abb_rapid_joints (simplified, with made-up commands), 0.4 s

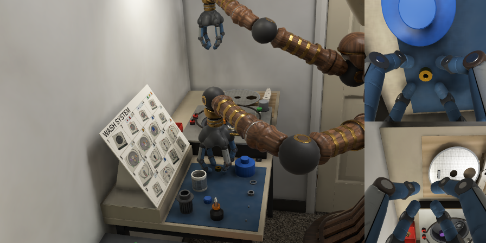R joints -13 119 82 60 68 110 -2, 736 -476 1168, 0 0 -100, -62 78 0, 33, tips 0 -26 179, 27 0 179, 0 26 179, -27 0 179. L joints 51 96 -83 107 98 -95 1, 659 237 882, 0 0 -100, -56 83 0, 57, tips 0 38 179, 38 0 179, 0 -38 179, -38 0 179. Torso joints 97. Camera 507 1494 1679, 19 -88 -43, -98 -17 -10
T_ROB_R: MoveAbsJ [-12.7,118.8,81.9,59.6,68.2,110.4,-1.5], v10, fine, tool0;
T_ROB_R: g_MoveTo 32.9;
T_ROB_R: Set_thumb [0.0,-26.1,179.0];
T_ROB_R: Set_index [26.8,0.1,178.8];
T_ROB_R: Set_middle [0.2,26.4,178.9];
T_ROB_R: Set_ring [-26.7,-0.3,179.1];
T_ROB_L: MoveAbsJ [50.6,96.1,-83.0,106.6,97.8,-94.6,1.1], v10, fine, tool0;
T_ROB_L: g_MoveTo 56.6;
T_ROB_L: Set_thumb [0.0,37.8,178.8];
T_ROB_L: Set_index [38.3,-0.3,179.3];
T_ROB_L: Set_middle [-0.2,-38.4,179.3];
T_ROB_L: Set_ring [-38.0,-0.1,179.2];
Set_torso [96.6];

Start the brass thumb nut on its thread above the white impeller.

T_ROB_R: g_MoveTo 32.8;
T_ROB_R: Set_thumb [0.0,-26.0,178.7];
T_ROB_R: Set_index [27.5,0.0,178.8];
T_ROB_R: Set_middle [0.2,26.3,178.9];
T_ROB_R: Set_ring [-27.2,-0.1,178.9];
T_ROB_L: g_MoveTo 38.5;
T_ROB_L: Set_thumb [0.0,28.9,178.8];
T_ROB_L: Set_index [27.9,-0.3,179.3];
T_ROB_L: Set_middle [-0.2,-28.0,179.3];
T_ROB_L: Set_ring [-27.7,-0.1,179.2];
